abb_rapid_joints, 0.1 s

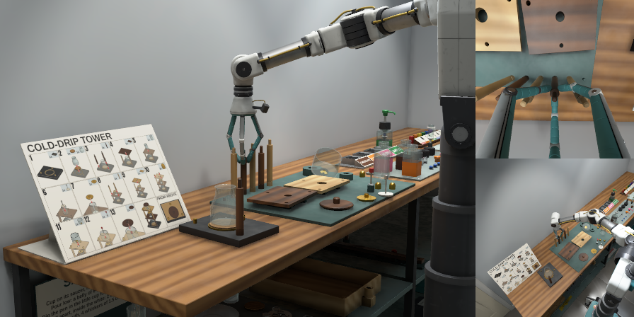R joints 78 33 -100 58 89 -71 -24, 703 -326 122, 0 0 -100, 64 77 0, 14, tips 0 -14 198, 11 7 199, -11 6 199. Torso joints 533. Base. Camera -185 1524 518, 43 -88 -19, -90 -44 0
MoveAbsJ [78.4,32.6,-99.6,58.2,89.4,-71.3,-23.8], vmax, fine, tool0;
g_MoveTo 14.1;
Set_thumb [0.0,-13.8,198.1];
Set_index [11.5,6.8,198.9];
Set_middle [-11.4,6.5,198.8];
Set_torso [533.5];
Set_base [0.0,0.0,0.0];

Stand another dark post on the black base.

MoveAbsJ [79.1,33.2,-99.5,59.3,89.3,-72.0,-23.3], vmax, fine, tool0;
g_MoveTo 0.0;
Set_thumb [0.0,3.4,192.0];
Set_index [-11.5,-6.2,188.2];
Set_middle [11.4,-6.2,188.2];
Set_base [0.0,0.1,0.0];
